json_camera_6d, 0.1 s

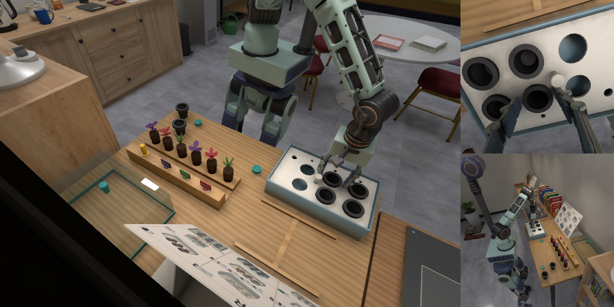R 323 72 711, 5 60 80, -85 -40 35, 67. Camera 644, 3 -69 -73
{"arm": {"position": [0.323, 0.072, 0.711], "rotation": [-0.529, 0.695, -0.486, -0.847, -0.399, 0.351], "gripper": 0.067}}

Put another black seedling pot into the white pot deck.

{"arm": {"position": [0.319, 0.057, 0.698], "rotation": [-0.529, 0.695, -0.486, -0.847, -0.399, 0.351], "gripper": 0.067}}
